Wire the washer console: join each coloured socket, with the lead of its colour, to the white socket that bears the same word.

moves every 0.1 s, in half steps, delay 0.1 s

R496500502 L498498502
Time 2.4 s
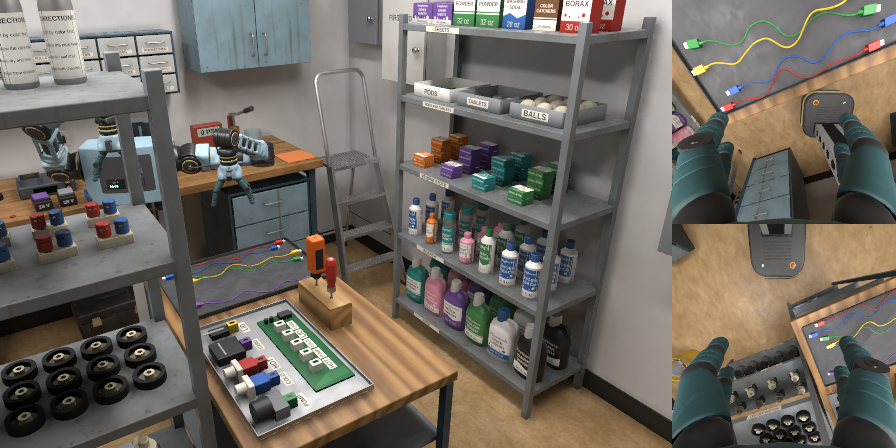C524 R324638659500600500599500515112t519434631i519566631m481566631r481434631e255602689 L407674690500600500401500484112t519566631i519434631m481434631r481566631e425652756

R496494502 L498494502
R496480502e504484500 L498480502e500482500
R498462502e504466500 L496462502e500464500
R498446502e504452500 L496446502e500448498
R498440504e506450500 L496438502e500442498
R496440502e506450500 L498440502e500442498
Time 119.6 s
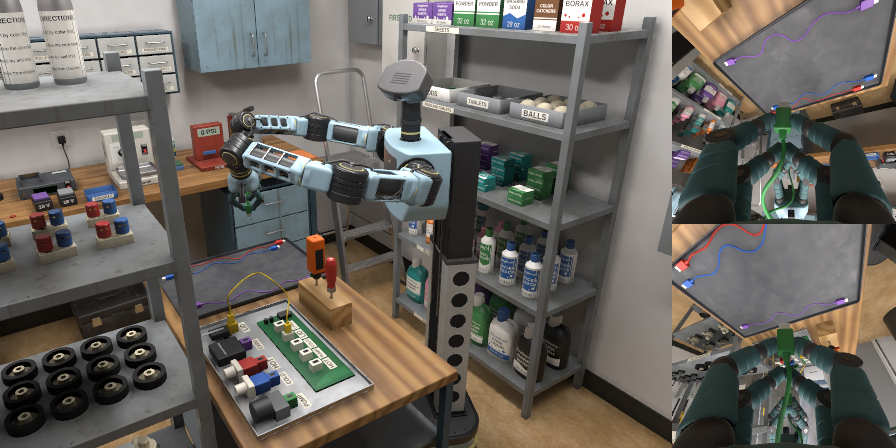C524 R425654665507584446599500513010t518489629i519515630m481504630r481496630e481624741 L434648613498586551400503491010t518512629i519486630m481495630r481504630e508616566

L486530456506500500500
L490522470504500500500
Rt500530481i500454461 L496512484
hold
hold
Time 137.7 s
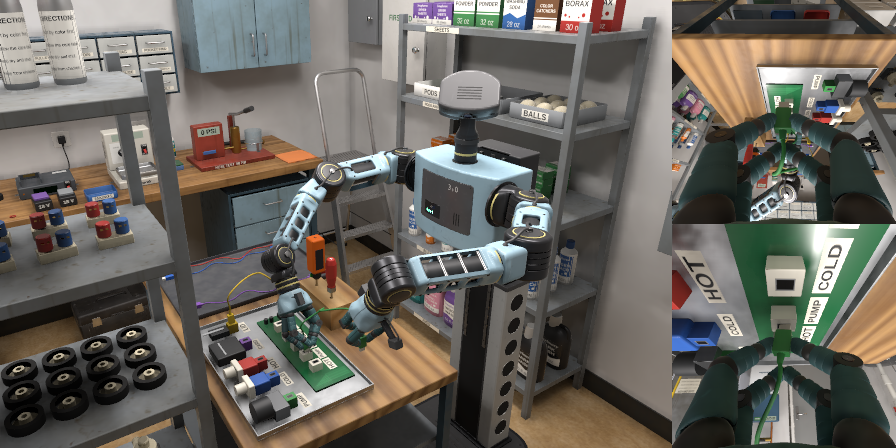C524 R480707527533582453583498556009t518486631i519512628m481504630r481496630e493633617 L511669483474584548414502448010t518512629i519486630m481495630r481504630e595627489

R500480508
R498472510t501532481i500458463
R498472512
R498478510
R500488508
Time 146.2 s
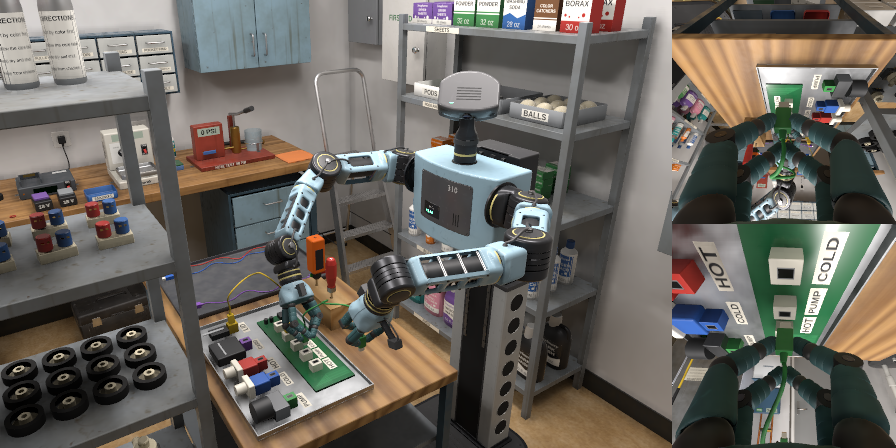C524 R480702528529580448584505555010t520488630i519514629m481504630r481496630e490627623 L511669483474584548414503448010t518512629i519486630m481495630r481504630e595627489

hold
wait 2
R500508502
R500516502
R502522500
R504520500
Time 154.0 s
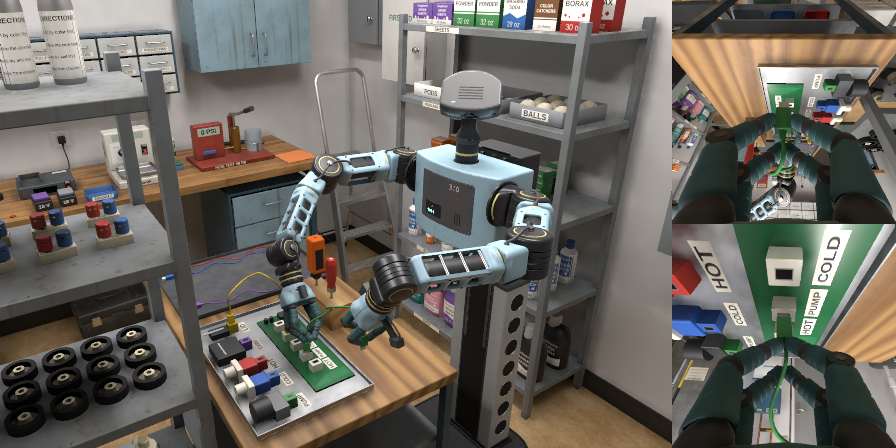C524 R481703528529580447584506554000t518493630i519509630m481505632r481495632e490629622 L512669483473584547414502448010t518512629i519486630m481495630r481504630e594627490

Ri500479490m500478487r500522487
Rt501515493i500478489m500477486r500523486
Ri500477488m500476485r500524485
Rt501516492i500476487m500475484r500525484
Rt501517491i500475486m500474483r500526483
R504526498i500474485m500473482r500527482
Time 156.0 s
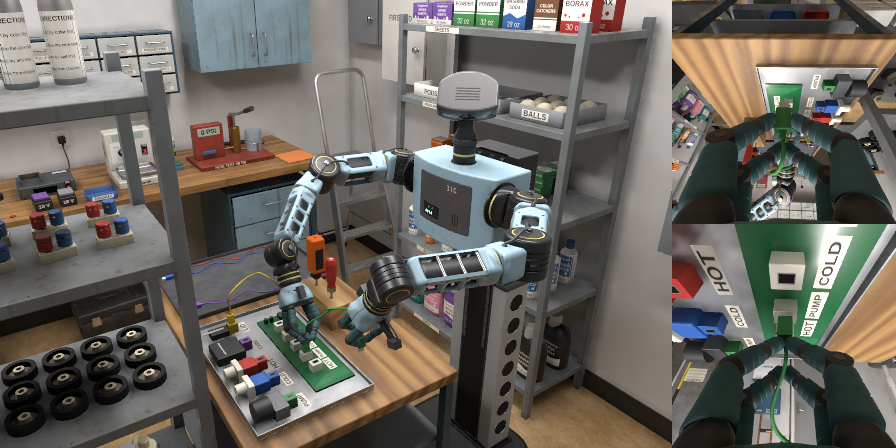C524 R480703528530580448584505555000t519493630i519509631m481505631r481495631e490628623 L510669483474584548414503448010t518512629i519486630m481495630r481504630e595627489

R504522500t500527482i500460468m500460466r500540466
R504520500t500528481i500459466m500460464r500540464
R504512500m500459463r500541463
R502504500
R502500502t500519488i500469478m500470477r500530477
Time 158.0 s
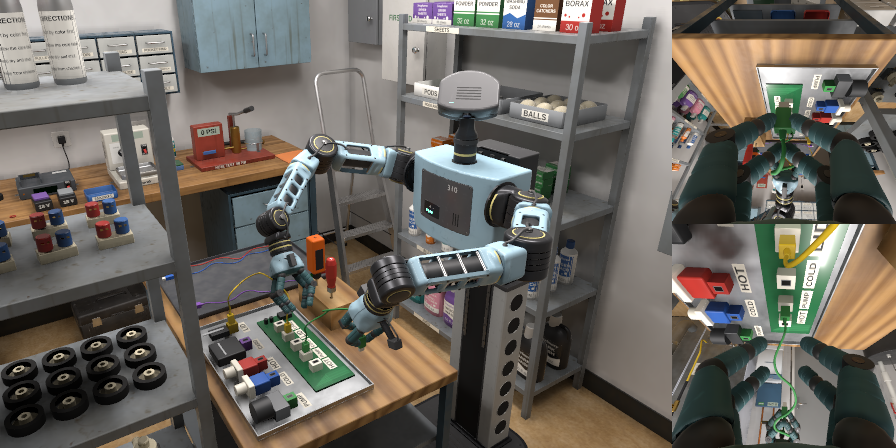C524 R474684539529580447584505554033t519475631i519525631m481524631r481476631e488616635 L511669483474584548414503448010t518512629i519486630m481495630r481504630e595627489

R482378532
R484384524
R490406516
R494432510
R500462504e508486492
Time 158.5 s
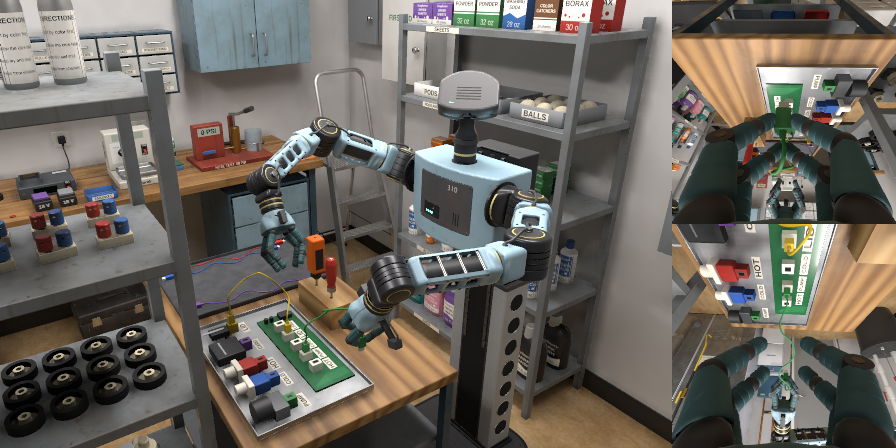C524 R469660545529580448584505554033t519475631i519525631m481524631r481476631e490606642 L511669483474584548414503448010t518512629i519486630m481495630r481504630e595627489

hold
hold
hold
R502500504
hold
B499501494
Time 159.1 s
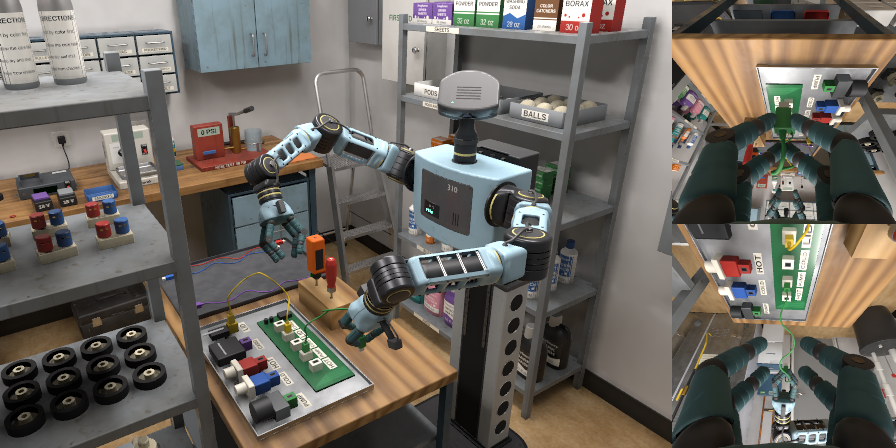C524 R469654546529580448584505555033t519475631i519525631m481524631r481476631e491604641 L511669483474584548414503448010t518512629i519486630m481495630r481504630e595627489

B497503483
B495505470
B494507458
B493509448
B491510439
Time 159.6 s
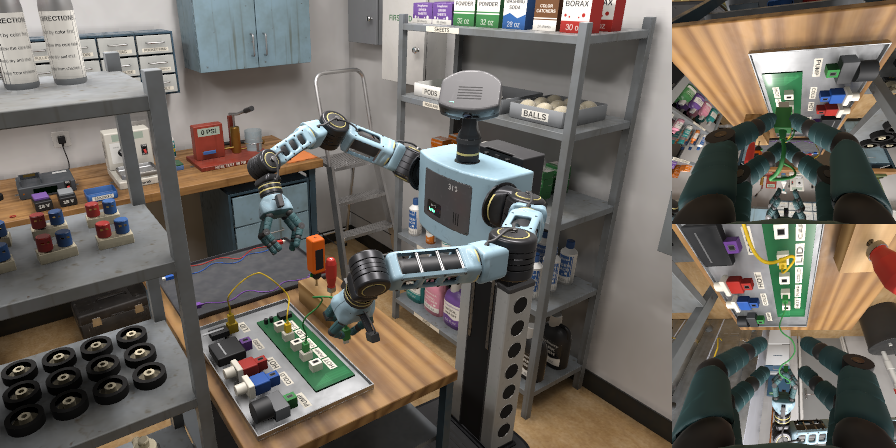C524 R466654556525580446588505548033t519475631i519525631m481524631r481476631e496603650 L503669489478584550411503455010t518512629i519486630m481495630r481504630e588627489

B490511432
B489512427
B489513424
B489514422
B489514422
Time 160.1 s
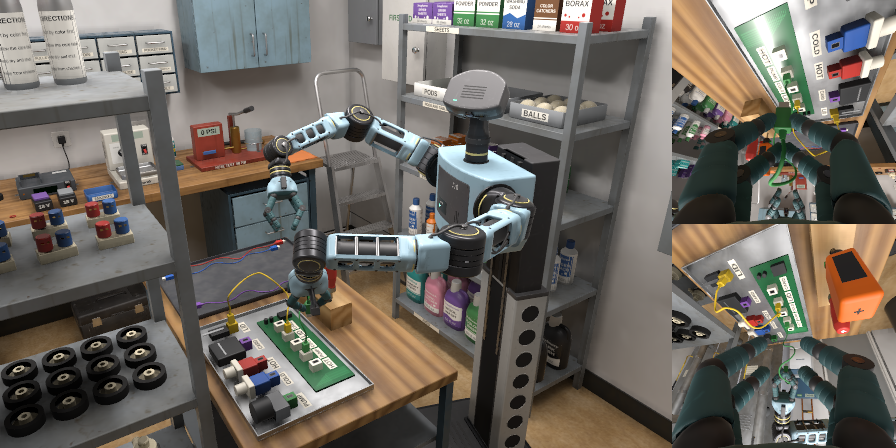C524 R464654593509580441598505521033t519475631i519525631m481524631r481476631e516604672 L480669519493584554402503483010t518512629i519486630m481495630r481504630e564627494

B489513425
B490511430
B491510437
B492509445
B493508455
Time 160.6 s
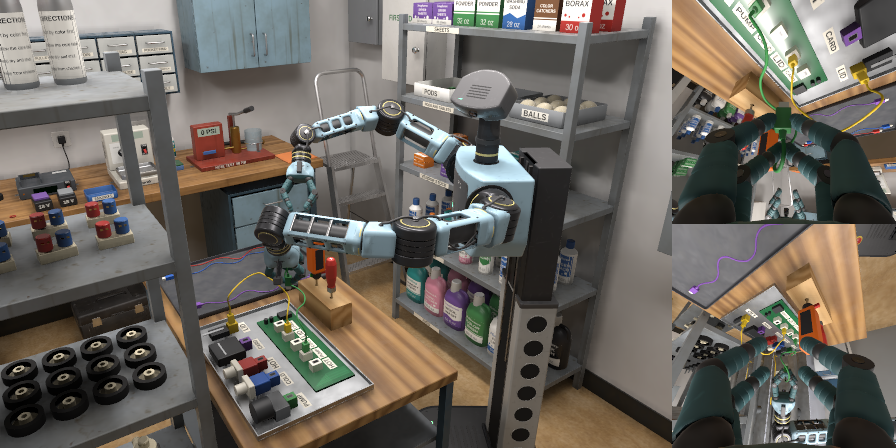C524 R471654625493580440600505495033t519475631i519525631m481524631r481476631e543604689 L468669550507584554400503509010t518512629i519486630m481495630r481504630e541627504

B495506466
B497504479
B499501491
hold
hold
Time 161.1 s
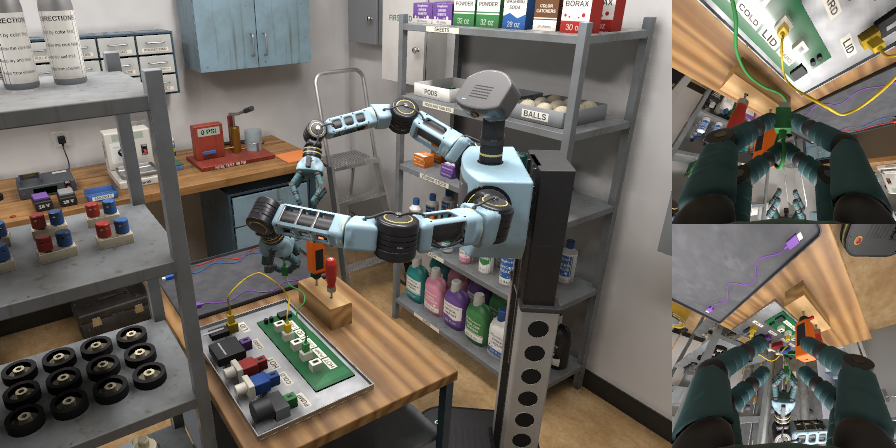C524 R476654636488580441599505486033t519475631i519525631m481524631r481476631e555604693 L465669561512584553402503518010t518512629i519486630m481495630r481504630e533627510

hold
hold
L506500486500496500500
L506504468500492500500
L508510440500484500500
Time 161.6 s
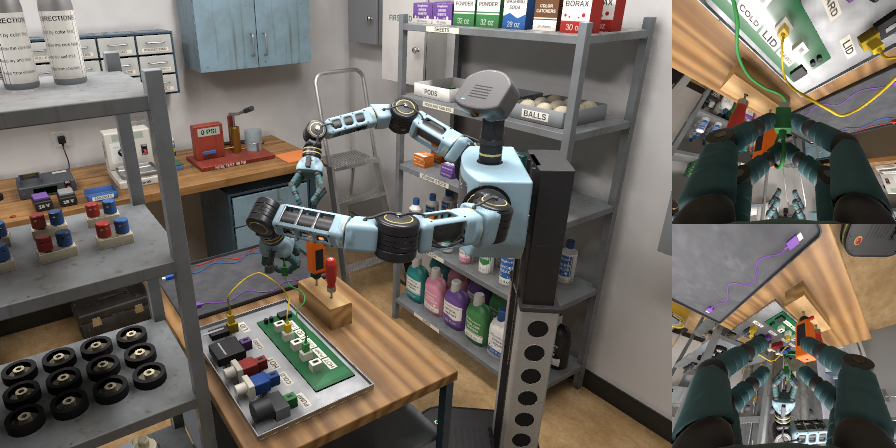C524 R475654636488580441599505486033t519475631i519525631m481524631r481476631e555604693 L465669560511584553401503516010t518512629i519486630m481495630r481504630e533627510

L512512416500476500500
L514514394500472500500
L516516384500470500500
L514518380500468500500
L514518380500468500500
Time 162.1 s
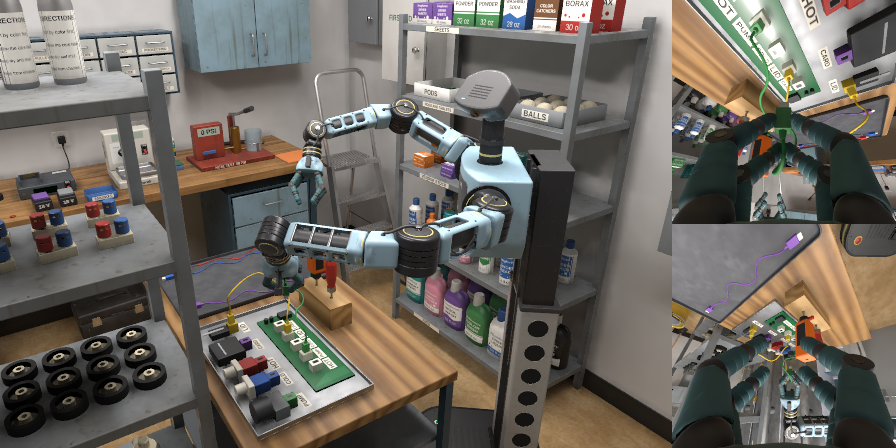C524 R475654636488580441599505486033t519475631i519525631m481524631r481476631e555604693 L467673538500584555400502497010t518512629i519486630m481495630r481504630e542629498

L514518382500468500500
L514518382500468500500
L516518382500466500500
L516518382500466500500
L514518382500468500500
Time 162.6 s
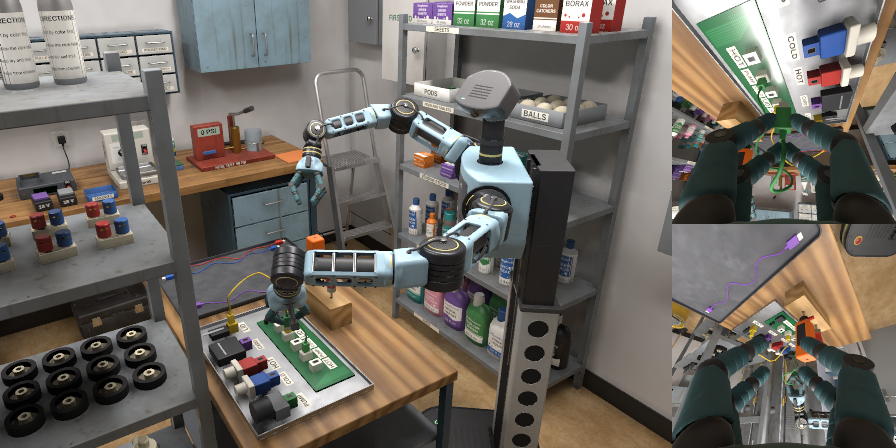C524 R475654636488580441599505486033t519475631i519525631m481524631r481476631e555604693 L470677511486583554404503471010t518512629i519486630m481495630r481504630e553632488

L514522388500470500500
L510530406500474500500
L506540432498478500500
L500554464498486500500
L498564488498492500500
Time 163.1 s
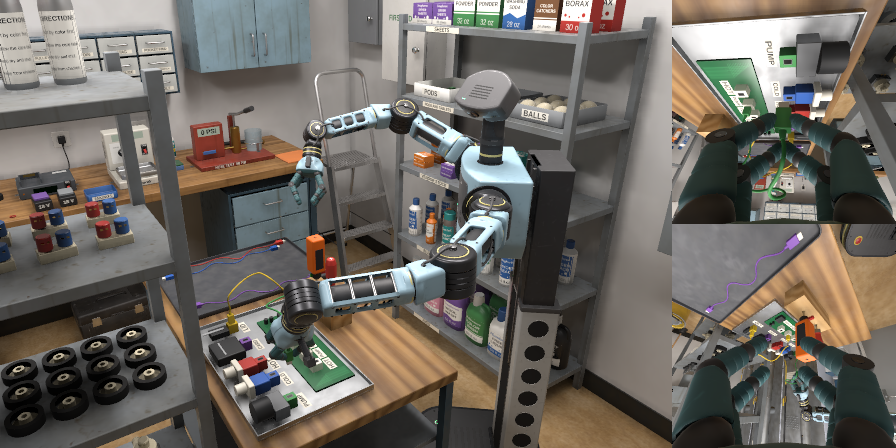C524 R475654636488580441599505486033t519475631i519525631m481524631r481476631e555604693 L472684489476583550412503452010t518512629i519486630m481495630r481504630e558634485

L498566504
L498562508e486512510
L500550506
L502538504
L502524502
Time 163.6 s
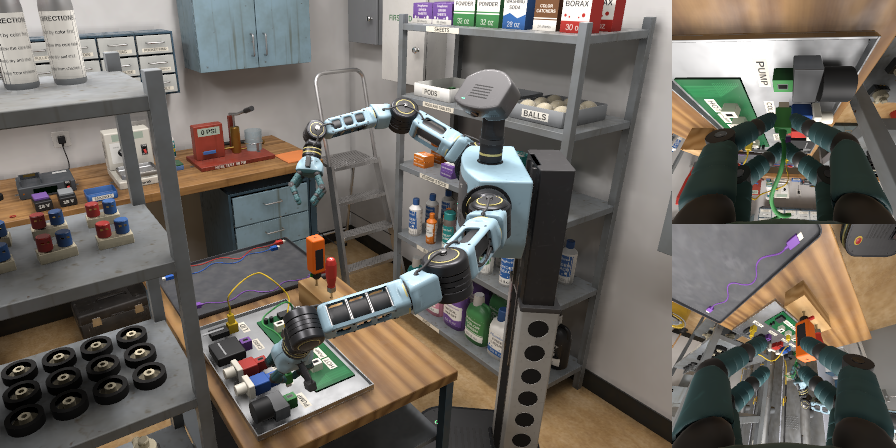C524 R475654636488580441599505486033t519475631i519525631m481524631r481476631e555603693 L471697489475583549413503450010t518512629i519486630m481495630r481504630e556637486

L504514504
hold
hold
L502498502
hold
L502498502
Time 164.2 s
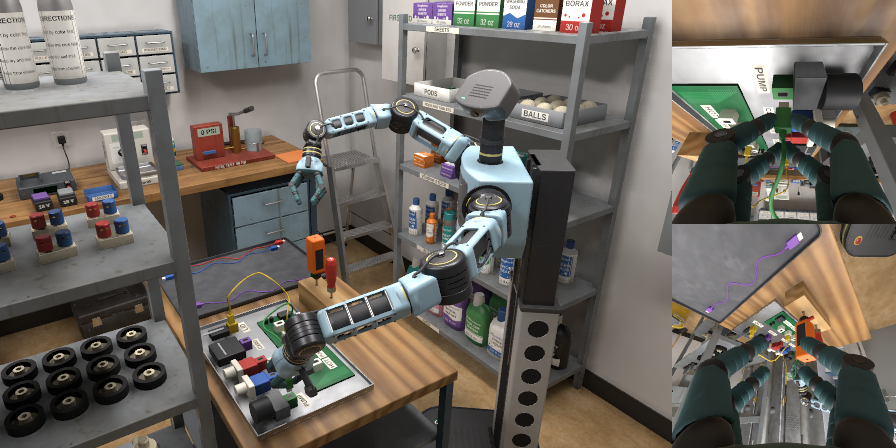C524 R475654636488580441599505486033t519475631i519525631m481524631r481476631e555603693 L471701489474583549413503450010t518512629i519486630m481495630r481504630e556638487

hold
hold
L504508504
L506518508
L504522510
L502520510
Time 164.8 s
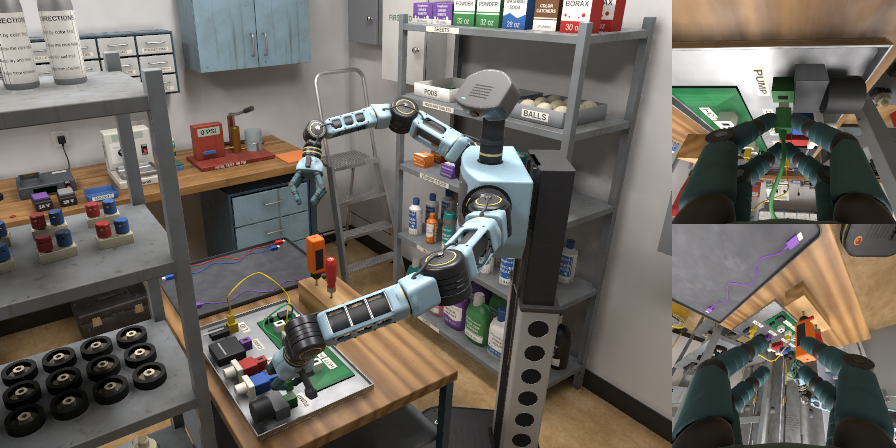C524 R475654636488580441599505486033t519475631i519525631m481524631r481476631e555603693 L471704490475583549413503450010t518512629i519486630m481495630r481504630e556639487

L498516510
L498514508
L500512506
L502512502
hold
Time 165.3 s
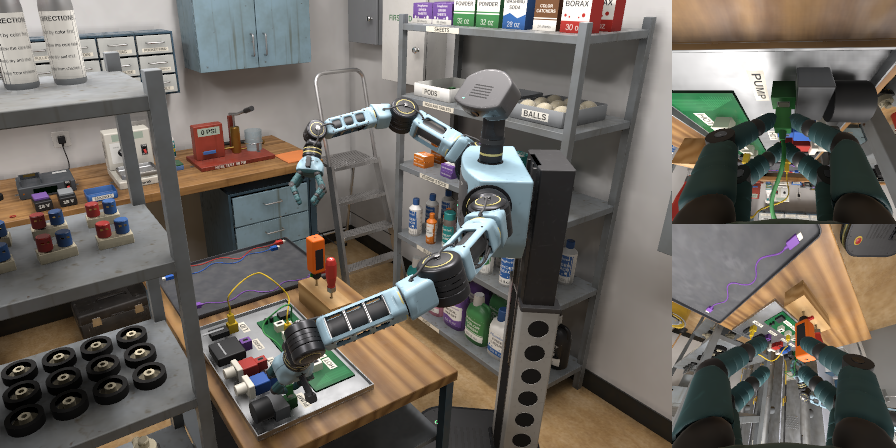C524 R476654636488580441599505486033t519475631i519525631m481524631r481476631e555603693 L470707491474583549413503450010t518512629i519486630m481495630r481504630e555640488

L502508502
hold
hold
L502510502
L502514504
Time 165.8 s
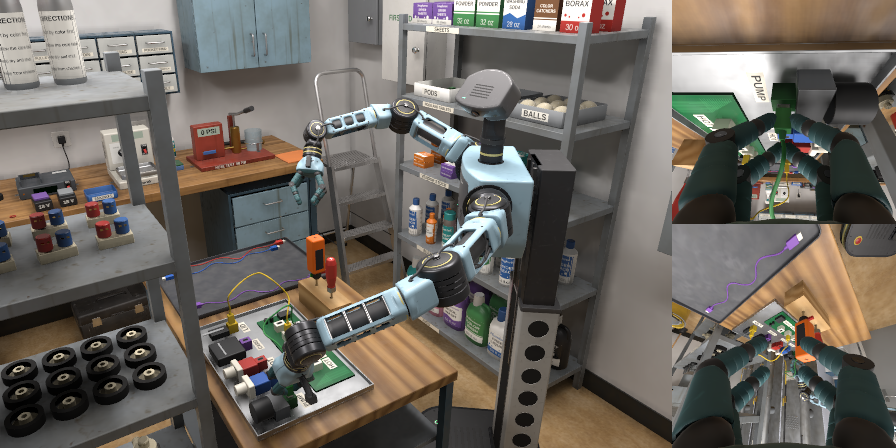C524 R476654636488580441599505486033t519475631i519525631m481524631r481476631e555604693 L470707491474583549413503450010t518512629i519486630m481495630r481504630e554641488

L502520504
L502526504
L500526504
L500522504
hold
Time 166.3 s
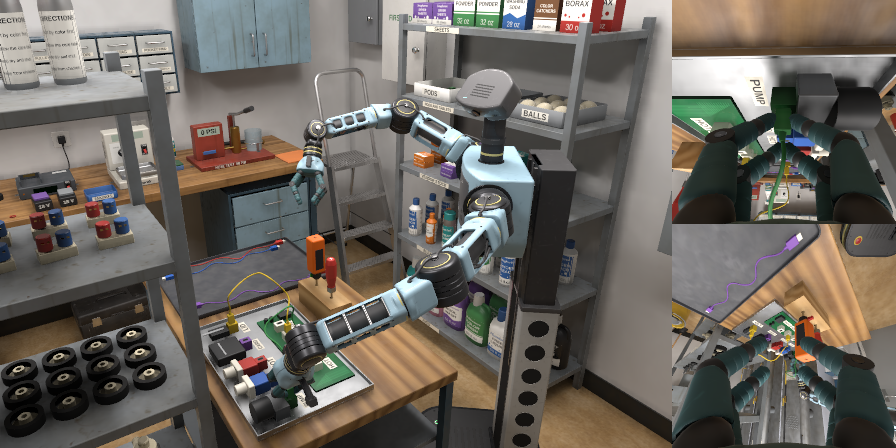C524 R476654636488580441599505486033t519475631i519525631m481524631r481476631e555604693 L470709491474583549414502450010t518511629i519486630m481495630r481504630e553641489

hold
hold
L502512504
L502504502
L502496502
L502490502
